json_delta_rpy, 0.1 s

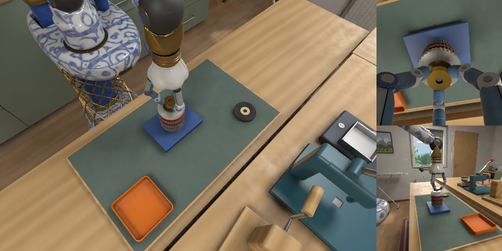R 523 11 951, 1 0 -100, 67 74 1, 30, tips 0 -23 146, 21 10 146, -20 11 146. Base. Camera 786 -190 1411, -33 35 -88, 69 72 2

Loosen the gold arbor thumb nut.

{"arm": {"position": {"x": 0.0, "y": -0.3, "z": -0.8}, "rotation": {"roll": 0.0, "pitch": 0.0, "yaw": 11.6}, "grip": 0.11}}
